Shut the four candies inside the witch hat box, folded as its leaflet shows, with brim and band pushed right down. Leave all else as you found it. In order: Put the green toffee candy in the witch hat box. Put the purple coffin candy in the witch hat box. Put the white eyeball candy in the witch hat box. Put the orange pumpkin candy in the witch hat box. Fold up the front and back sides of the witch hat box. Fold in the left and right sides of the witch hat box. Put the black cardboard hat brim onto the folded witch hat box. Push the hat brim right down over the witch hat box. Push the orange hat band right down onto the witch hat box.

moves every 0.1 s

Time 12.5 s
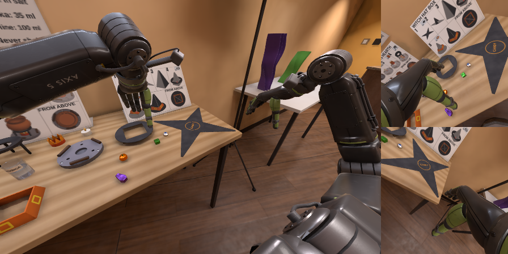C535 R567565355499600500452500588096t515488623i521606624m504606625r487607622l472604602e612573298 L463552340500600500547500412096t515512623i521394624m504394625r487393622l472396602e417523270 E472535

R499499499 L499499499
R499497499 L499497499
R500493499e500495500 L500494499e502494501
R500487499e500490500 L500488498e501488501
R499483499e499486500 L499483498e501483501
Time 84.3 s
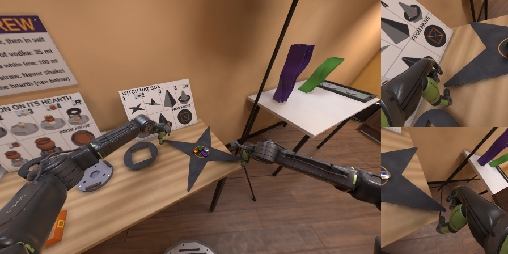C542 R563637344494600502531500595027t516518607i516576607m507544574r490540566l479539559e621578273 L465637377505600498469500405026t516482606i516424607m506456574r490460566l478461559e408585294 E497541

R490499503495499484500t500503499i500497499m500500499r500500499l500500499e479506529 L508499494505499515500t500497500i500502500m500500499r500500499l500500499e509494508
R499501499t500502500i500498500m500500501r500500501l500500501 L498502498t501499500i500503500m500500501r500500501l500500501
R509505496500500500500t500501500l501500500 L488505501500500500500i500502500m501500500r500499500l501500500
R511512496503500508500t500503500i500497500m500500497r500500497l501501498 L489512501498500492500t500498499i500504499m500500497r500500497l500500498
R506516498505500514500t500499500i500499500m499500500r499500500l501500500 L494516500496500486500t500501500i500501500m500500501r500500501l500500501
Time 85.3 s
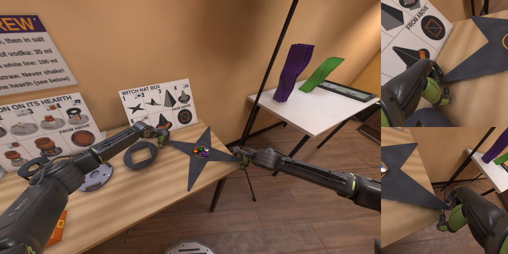C542 R564646344486599505530500595021t517522606i517572607m506543574r490540566l479539560e622580269 L463646377514599496470500405022t516479607i517428608m506457574r490460566l478461560e407588292 E497541

Rt500505500i500496500 Lt501495500i501505500
hold
Ri500496500
Ri500496500 L499499499500500499500t500498500i500505500
Rt500501500i500496500 Lt500499500i500505500
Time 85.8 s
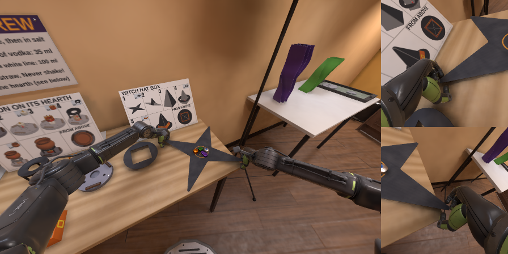C542 R564646344486599504530500595014t517526606i517568607m506543574r490540566l479539560e622580269 L463646377514599496470500405014t517474607i518433608m506457574r490460566l478461560e407588292 E497541

Rt500501500i500496500 Lt500498500i500505500
Rt500502500i500496500 Lt500497500i500505500
Rt500503500i500496500 Lt500496500i500505500
Rt500504500i500496500 Lt501496500i501505500
Ri500496500 Lt500496500
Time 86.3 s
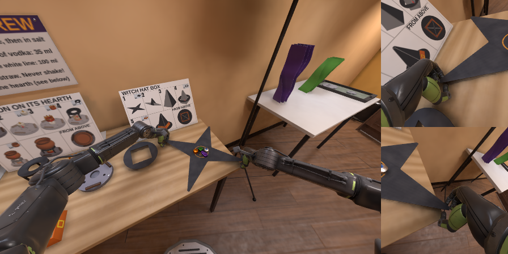C542 R564646344486599504530500595008t517530606i518562607m506543574r490540566l479539560e622580269 L463646377514599496470500405006t517470607i518441608m506457574r490460566l478461560e407589292 E497541

Rt500503500i500496500 Lt500497500
Rt500503500i500496500 Lt500497500i500501500
Lt500497499
Rt501501499r500500499l500500499 Lt500496499
Rt500503500i500499500r500500501l501500500 Lt500499499i500502499r500500499l501500499
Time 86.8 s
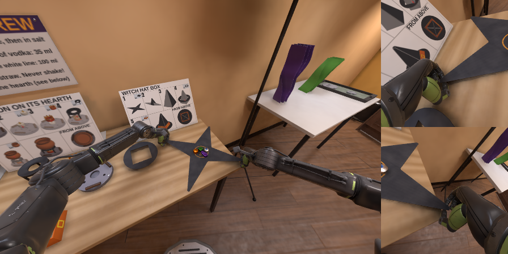C542 R564646344486599504530500595002t517534606i518557608m506543574r490540566l479539559e622580269 L463646377514599496470500405000t517465606i519443608m506457574r490460566l478461560e407589292 E497541

Rt500503500r500500501l501500500 Lt500498500i500501500r499500500l501500500
Rt501500500i500498500r500501500 Lt500500499i500502499r500500499l500500499
Rt501502498i501496498m500500498r500500497l500500498 Lt501497499i501504499m500500497r500500497l500500498
Rt500501499i500497499m500500497
Ri500499499m500500497r500500497l500500497 Lm500500497r500500497l501499497
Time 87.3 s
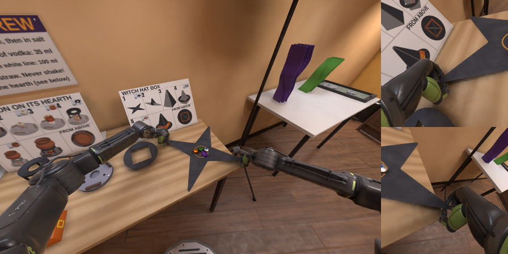C542 R564646344486599504530500595000t518536605i519554607m507543572r490540564l479539558e622580269 L463646377514599496470500405000t518462605i520447607m506457571r490460563l479461558e407589292 E497541

Rm500500497r500500497 Lt499501501i499497501m500500502r500500502l500500502
Rt500501501i500503501m500500502r500500502l500500502 Lt499501501r500500502l500500502
Rr500500502l500500502 Ll500500502
Rm500499503r500500502 Lr500500501l500500501
Rm500500502r500500502l500500501 Lm500500501r500500501
R499497500 L500498498
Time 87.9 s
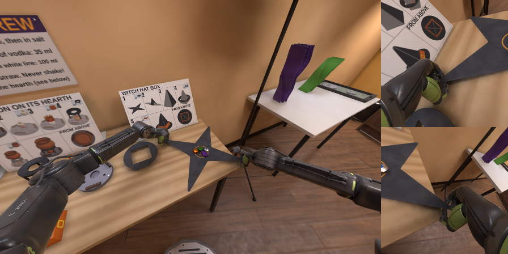C542 R564646344486599504530500595000t518537606i519557608m507543573r490540565l479539559e622580269 L463646377514599496470500405000t517462606i519444608m506457574r490460565l478461559e407589292 E497541

R499496501r500500501 L500496498
R498492501501500501500m499501501 L500492498499500499500
R497487500502500503500 L501488498499500497500
R496483500502500506500 L502484498499500495500m499500501
R496481500502499507500i499499500m500500501 L503481498498500493500
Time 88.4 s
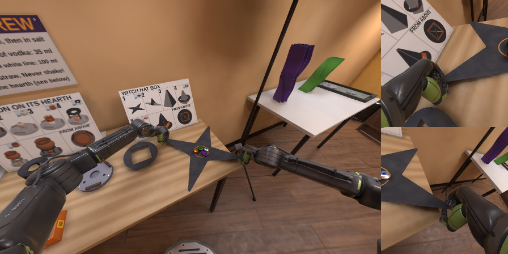C542 R563641344481598506530500595000t518537606i519558608m506544574r490540566l478539559e624578268 L463641376519598494470500405000t517463606i519444608m506457574r490460566l478461560e406587291 E497541

R495480500502499507500 L504480498498500492500t501500500
R493479501503500508500m500500502 L505479497497500492500
R492479502503500509500i500499500m500500501 L507478497497500491500
R491479502503500509500 L508478497497500491500m500500499
R489478502503500509500m500500499 L510479495497500490500e499495502
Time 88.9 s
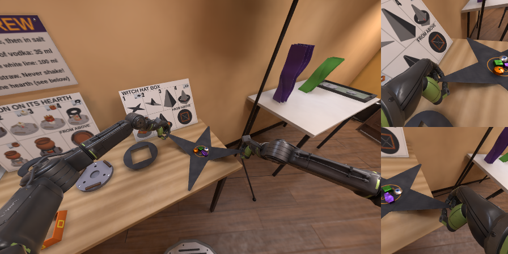C542 R559630346466593511529500596000t518537606i518557608m506543575r490540566l478539559e626574265 L468630375534594489470500405000t518463606i519444608m506457575r490460566l478461560e405586291 E497541

R486477503503500510500 L512478495497500490500
R481477505503500511500 L516477494497500490500
R477476506504500510500 L522475492497500490500
R472476507504500510500e494502513 L526476490497500490500
R469478509503500510500 L530478489497500489500
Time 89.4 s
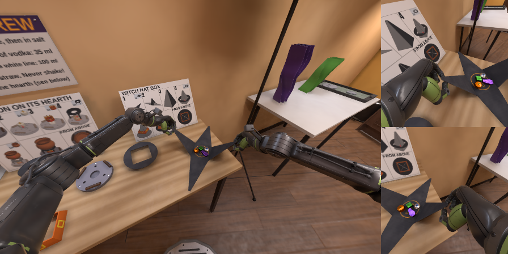C542 R548618349449584516530500596000t518537606i518557608m506543574r490540566l478539559e625574267 L479618372551585484470500404000t518463606i519444608m506457574r490460566l478461560e405584292 E497541

R467483510503500510500 L532482489497500489500
R467487510504500510500 L532486489497500490500
R468491509503500510500 L531491489497500490500
R470495508503501509500 L529495489497500491500
R471498508502501506500 L528498489498500494500
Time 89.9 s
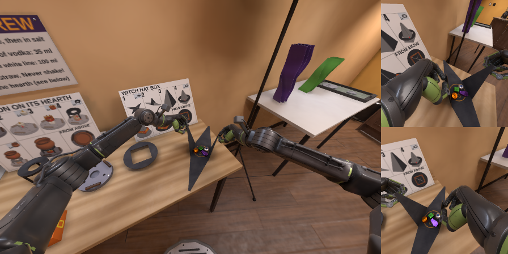C542 R530611355434573520530500596000t518537606i518557608m506543574r490540566l478539559e618580276 L497611366566573480471500404000t518463606i519444608m506457574r490460566l478461560e410588293 E497541

R472501507 L527500490e511502504
R474503507 L525504490e511501505
R475505507 L523505491e512503504
R482505504 L517504493e510503503
R491502501 L509501496
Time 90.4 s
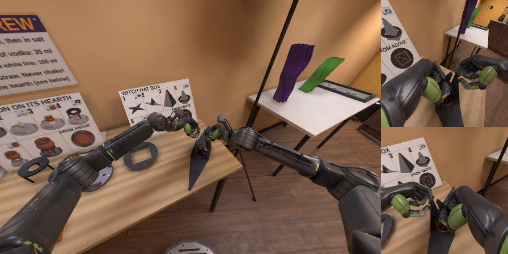C542 R517613359433571521530500595000t518537606i518556608m506543574r490540566l478539559e608587285 L510613362567571479470500404000t518463606i519444608m506457574r490460566l478461560e416590295 E497541

R497500499
R499499499
hold
hold
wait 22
R503497498 L496498500
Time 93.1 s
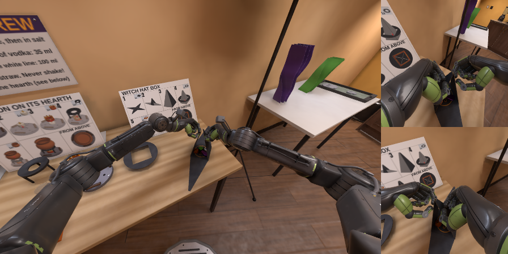C542 R516613359433571521530500595000t518537606i518556608m506543574r490540566l478539559e608587285 L511613362567571479470500404000t518463606i519444608m506457574r490460566l478461560e416590295 E497541

R508496496 L491496501
R515494494 L483494504
R522493491 L476493506
R527494489500500499500 L471494508501500501500
R530496489499499496500e521482482 L468496508501500503500
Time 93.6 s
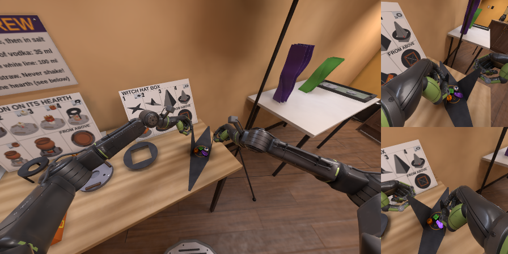C542 R526611356433572521530500595000t518537606i518556608m506543574r490540566l478539559e615583278 L501611365566572480471500404000t518463606i519444608m506457574r490460566l478461560e411588294 E497541

R529498489498499494500e518481484 L469498508502500506500
R526500490498500493500e514485486 L472501508502500507500
R524502491498500493500 L474503507502500507500
R523504492498500493500 L475504507502500507500
R523505492498500493500 L476505507502500507500
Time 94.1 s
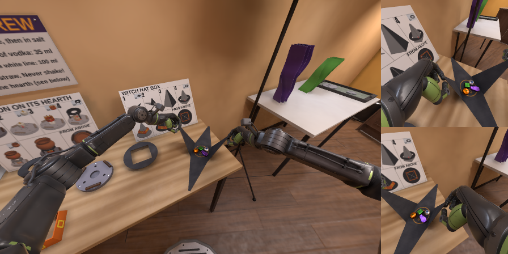C542 R543613351444581518530500595000t518537606i518556608m506543574r490540566l478539559e623575270 L484613370556581483471500404000t518463606i519444608m506457574r490460566l478461560e406585293 E497541

R522506491498500494500 L477506506502500506500
R521508492498500494500 L478509505502500506500
R519511493498500494500 L480511505502500506500
R513508495498500496500 L486508503502500504500
R505503497499500498500 L493503501
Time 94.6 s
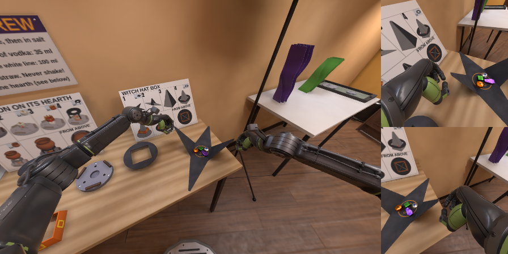C542 R553618348451586515530500595000t518537606i518556608m506543574r490540566l478539559e627572265 L474618373549586485470500404000t518463606i519444608m506457574r490460566l478461560e404584292 E497541

hold
hold
R506502504500497497500t500497500i500503499 L497494500t500503500i500497500
R514506511500494494500t499486500i498514499 L494487500t499514500i498485500
R518505520500490491500t497480501i497520499 L495474500t497520501i497479500
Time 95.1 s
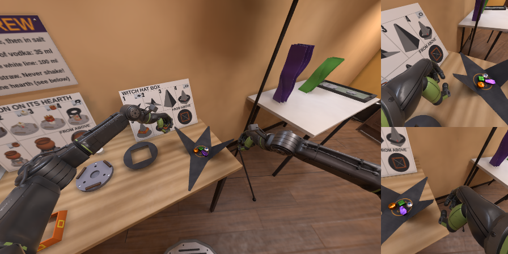C542 R556620350455588513526499597003t517534606i518560607m506543574r490540566l478539559e627572265 L473616373549586485471500404003t518466606i518440608m506457574r490460566l478461560e403583292 E497541

R520502527500487488500t498483501i498517500 L498465499t498517501e497481506
R521501530499486486500 L500467499
R521502530499486485500t500497500 L500476499t500503500
R521502530500486485500e488497523 L499487499
R521502530500486486500 L499495498
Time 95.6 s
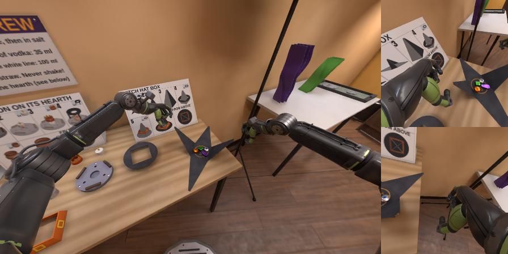C542 R570623368479598502497497600028t516517607i516577607m506543574r490540566l478539559e622571274 L473602373549586485471500404029t516483607i516422608m506457574r490460566l478461560e402576293 E497541

R521502530500486486500
R519502527500486486500
R515501522500489488500
R511501515501492492500
R506500507501496496500
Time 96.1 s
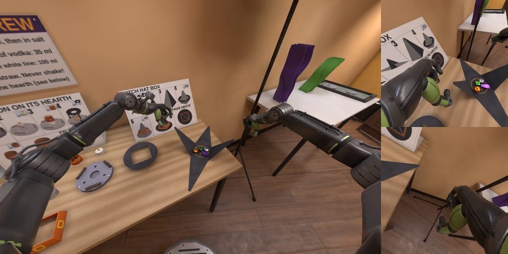C542 R580624380499600500477500597028t516517607i516577607m506543574r490540566l478539559e615571285 L473603373549586485471500404029t516483607i516422608m506457574r490460566l478461560e402576293 E497541

hold
R499498499500500499500
hold
hold
hold
hold
